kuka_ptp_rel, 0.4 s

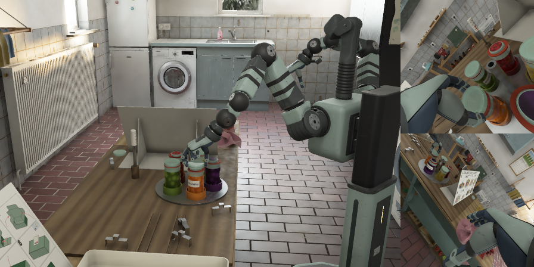R joints 154 40 81 118 57 -36 -39, 353 -58 333, 0 -1 -100, 63 78 -1, 81, tips 13 -10 103, 18 89 104, 3 90 105, -11 90 102. L joints 152 12 -85 126 -43 3 -8, 261 572 152, 6 0 -100, -61 -79 -3, 54, tips 13 -5 105, 20 -72 106, 5 -71 105, -8 -36 47. Torso joints 636. Base. Camera -816 1450 720, 73 -61 -31, -64 -77 0

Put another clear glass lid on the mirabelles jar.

L: PTP_REL {A1 -0.40, A2 1.54, A3 0.70, A4 0.24, A5 0.08, A6 1.66, A7 -0.68}
L: GRIP(39.0)
